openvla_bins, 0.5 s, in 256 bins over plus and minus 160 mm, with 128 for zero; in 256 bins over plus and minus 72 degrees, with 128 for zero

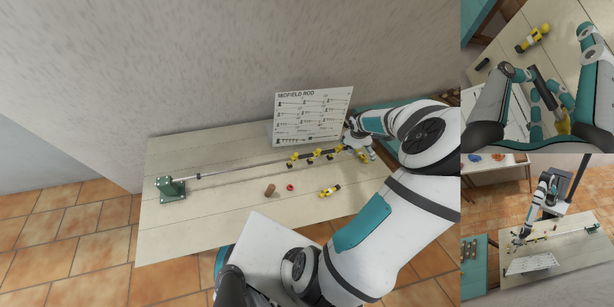R 616 -39 761, 51 32 80, -83 41 37, 25, tips 0 -17 142, 89 -29 145, 16 16 144, -15 15 144, -89 -29 145. Base. Camera 1563, 0 -55 -84

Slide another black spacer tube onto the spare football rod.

87 136 123 128 128 128 16 128 128 128 128 128 128 128 128 128 128 128 128 128 128 128 128 128 128
